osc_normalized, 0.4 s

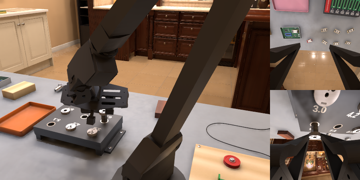R 263 -282 77, 69 15 -71, -24 97 -2, 25. L 397 470 239, 1 -2 -100, 1 100 -2, 66. Camera -205 -539 370, 86 31 -41, 34 -94 1

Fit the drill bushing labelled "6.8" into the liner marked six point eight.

[0.000, 0.000, -0.013, 0.000, 0.000, 0.000, 0.37, 0.000, 0.000, 0.000, 0.000, 0.000, 0.000, -1.00]
